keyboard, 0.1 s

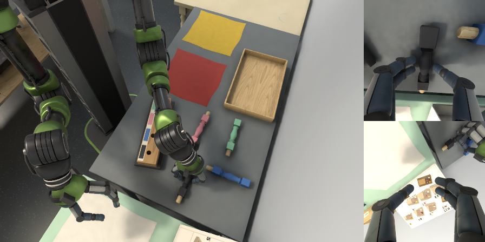R -205 683 97, 66 69 -28, 68 -39 63, 42, tips 0 -30 146, 12 29 147, -12 29 147. L 23 839 225, -5 99 -12, 91 0 -41, 35, tips 0 26 145, 12 -25 147, -12 -25 147. Base. Camera 841, 0 88 48, 100 0 0

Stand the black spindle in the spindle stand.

L> f1 x9 thumb 0 -1 0 index 0 1 0 middle 0 1 0
